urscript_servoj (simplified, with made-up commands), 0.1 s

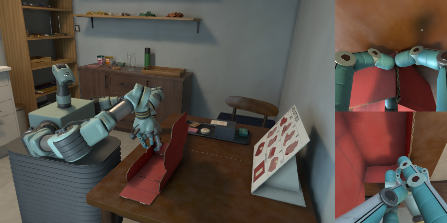R joints 112 31 -80 93 152 -113 -35, 488 -87 138, 5 30 -95, -76 63 16, 31, tips 0 34 130, 13 12 156, -16 8 156. L joints 103 30 -85 113 -117 105 129, 463 67 18, 17 -15 -97, 22 97 -11, 8, tips 0 15 129, 5 -1 130, -14 -7 130. Torso joints 64. Base. Camera 793 -962 620, -24 91 -34, 96 27 4
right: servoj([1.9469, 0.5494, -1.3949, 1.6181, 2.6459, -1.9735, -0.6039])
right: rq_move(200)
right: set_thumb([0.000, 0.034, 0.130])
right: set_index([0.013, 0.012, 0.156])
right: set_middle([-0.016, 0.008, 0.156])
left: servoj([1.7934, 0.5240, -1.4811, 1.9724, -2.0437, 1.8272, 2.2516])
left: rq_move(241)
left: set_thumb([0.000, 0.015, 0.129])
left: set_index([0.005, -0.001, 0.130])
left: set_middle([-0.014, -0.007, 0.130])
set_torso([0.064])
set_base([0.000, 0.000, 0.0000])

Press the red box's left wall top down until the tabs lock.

right: servoj([1.9856, 0.4659, -1.4741, 1.5504, 2.6215, -1.9409, -0.4435])
right: rq_move(201)
right: set_thumb([0.000, 0.034, 0.129])
right: set_index([0.014, 0.013, 0.156])
left: servoj([1.7924, 0.5255, -1.4794, 1.9738, -2.0440, 1.8253, 2.2526])
left: rq_move(254)
left: set_thumb([0.000, 0.009, 0.127])
left: set_index([0.003, 0.000, 0.128])
left: set_middle([-0.005, 0.002, 0.119])
set_base([0.000, 0.000, -0.0003])
